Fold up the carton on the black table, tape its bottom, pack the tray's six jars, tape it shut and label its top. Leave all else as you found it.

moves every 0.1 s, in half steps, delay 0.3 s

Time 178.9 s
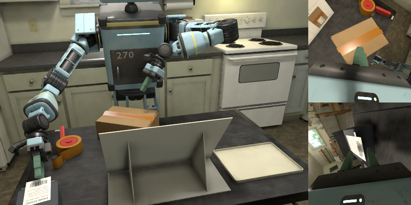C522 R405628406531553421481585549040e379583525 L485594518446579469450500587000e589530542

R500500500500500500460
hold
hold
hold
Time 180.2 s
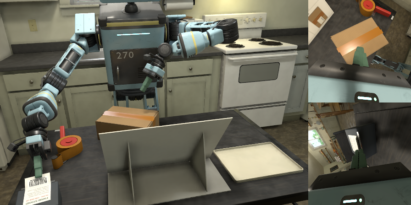C522 R405626406531553421481585549000e378583525 L485594518446579469450500587000e589530542

R492426526e450486520
R495430541
R502436553500496500500 L500502500
R521454572500486500500 L498522497
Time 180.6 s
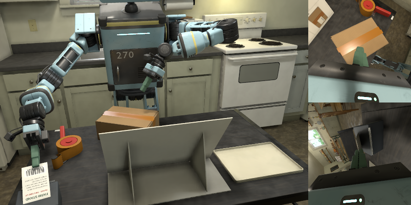C522 R405614407531553421481585549000e372579526 L485594518446578469450500587000e589530542

R539472590500474500500 L494544495
R554486604502468499500 L492554496
R562492611502466499500 L494554495
R566498616500466500500e451484551 L494554495
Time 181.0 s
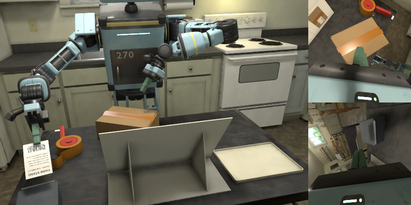C522 R406600419534553422478585548000e360578534 L485596518446578469450500587000e588531541

R565498619500466500500e454478546 L494550495
R565498619502466499500e461478541 L498530497
R564498617502468499500 L499510498
R565496619500466500500
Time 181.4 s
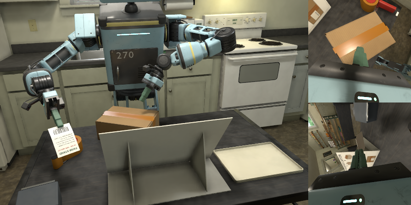C522 R418598443551553432467585542000e348576545 L483608517446579469450500587000e586541540

R565496619500466500500
R562498618502466499500
R562498618502466499500
R561498609499468498500
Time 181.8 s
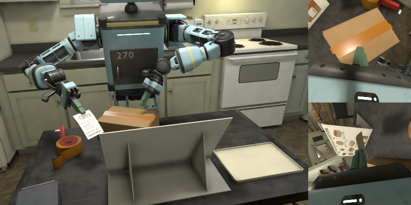C522 R431597469566553447458585533000e341571554 L483612516446579469450500587000e585544539

R560502598500470500500
R560508568502478499500
R561514535502488499500
R558518507
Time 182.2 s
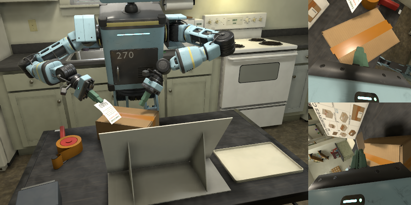C522 R444596495577553464452585522000e338569558 L483612516446578469450500587000e585544539

R552518489500498500500e544546472 L502500499500502500500
R533514488e530526480
R514508495e514512492 L500500500
R503504500e503504498
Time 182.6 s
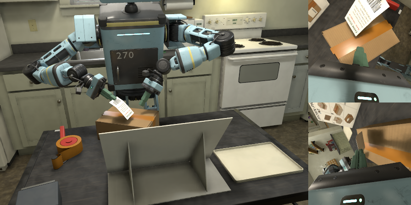C522 R457599504580553473450585517000e344579555 L483612516446579469450500587000e585544539

R500500500
hold
hold
R500516500
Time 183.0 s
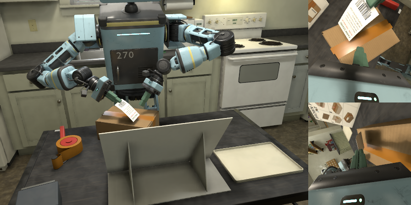C522 R461601503580553473450585517000e349582553 L483612516446579470451500587000e585544539

R500530500
R497534502
R492532503
R486532505
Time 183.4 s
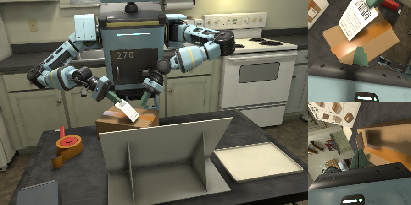C522 R461602503580553473450585517000e349583553 L483612516446579470451500587000e585544539

R485532506 L498500497
R484532505 L484502482
R484532505 L469504468
R485532503 L463504460
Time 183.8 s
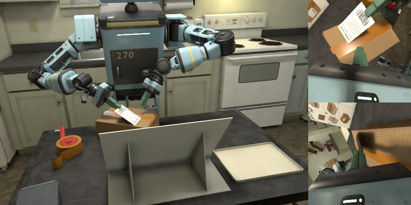C522 R460609503580553473450585517000e348584556 L483612516446579470451500587000e585544539

R488530504 L463506460
R492518503 L465508463
L469512468
R496502501 L473518470
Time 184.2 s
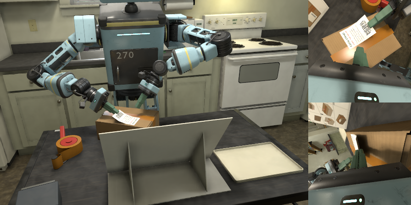C522 R456617505581553473450585517000e346583559 L477613510446579470451500587000e579544535

L477522475
L482524479
L485524483
L491524492
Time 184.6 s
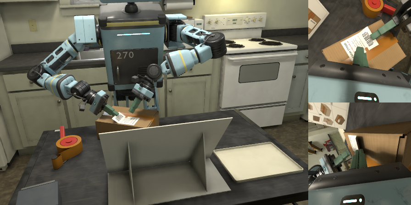C522 R456619505581552473450585517000e346583560 L471616503446579470451500587000e571545531

L498520497
L500510500
hold
hold
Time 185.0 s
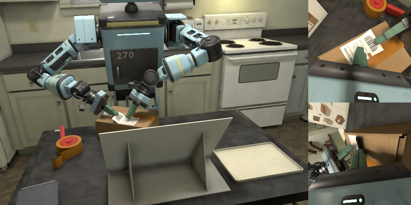C522 R456619505581552473450585517000e345583560 L467621499446579470451500587000e567548529

R496500501501500502511
hold
hold
hold
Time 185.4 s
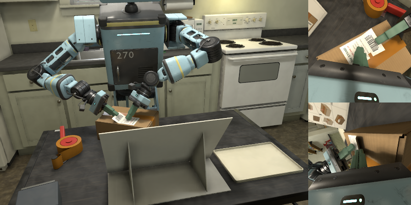C522 R456619505581552473450585517000e345583560 L467622499446578470451500587000e567549529

hold
R502500499
R492496503 L500504500502500499500
R474486509
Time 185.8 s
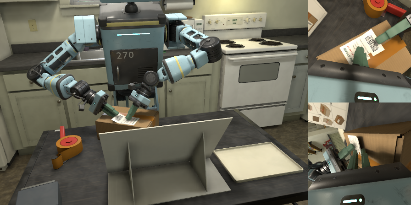C522 R455619505580553473450585517011e345583560 L467622499446578470451500587000e567549529

R462478513
R460476510
R454474502500500500540
R444470492500500500540
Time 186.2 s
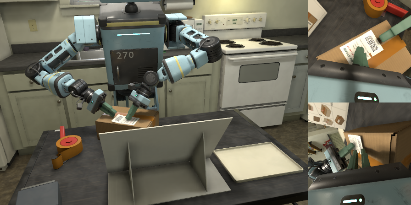C522 R452617506580553473450585517011e343580561 L467622499446579470451500587000e567549529

R438464484500500500540 L497500502
R436462478500500500530 L489490506e491490494
R433460473 L473484510e478492491
R433460473 L458488514e466502488
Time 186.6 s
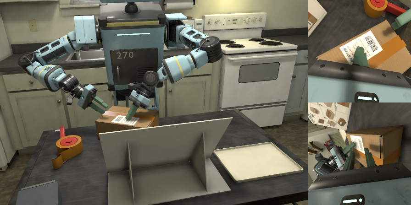C522 R440611506580553473449585517037e335567563 L467622499446579470451500587000e567549529

R449470481 L452498516
R477486492 L455506516
L467508512
L479514508
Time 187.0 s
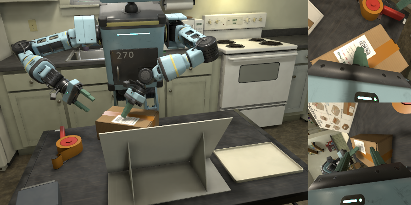C522 R426602500580553473449585517060e329551566 L461620501446579470451500587000e563548527

L490514503
hold
L507506500
L522506493
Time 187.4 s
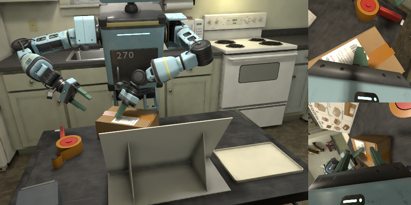C522 R425601499580553473450585517060e329548567 L454622503446579470451500587000e556552526

L538506487
L547506483
L548506484
L548506484
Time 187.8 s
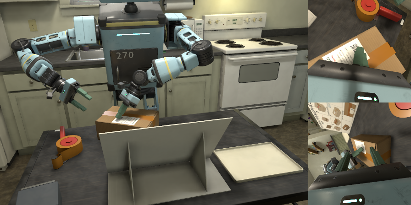C522 R424601499580553473450585517060e329548567 L456622503445578470452500588000e557552526

L545506484
L544506485
L544506485
L543506484
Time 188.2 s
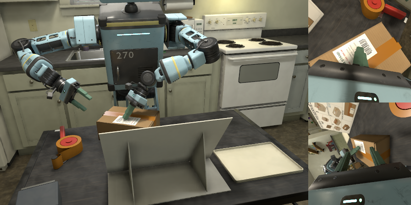C522 R425601499580553473450585517060e329548567 L465622500445578470452499588000e564550528

L535506487
L524506492
L514506495
hold
